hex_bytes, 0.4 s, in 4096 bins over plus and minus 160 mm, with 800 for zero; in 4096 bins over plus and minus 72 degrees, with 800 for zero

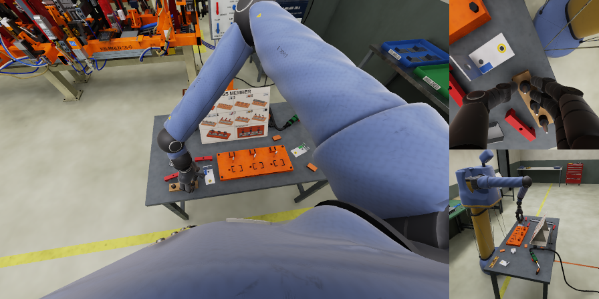R -166 801 295, 0 100 0, -37 0 -93, 23, tips 0 -23 177, 15 21 178, -15 22 179. Base. Head -8 58. Camera 843, 0 85 53, 100 0 0

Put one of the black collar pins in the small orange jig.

8047FF7FF800800800F2C80085780080079C80180079F7FD800800800800800
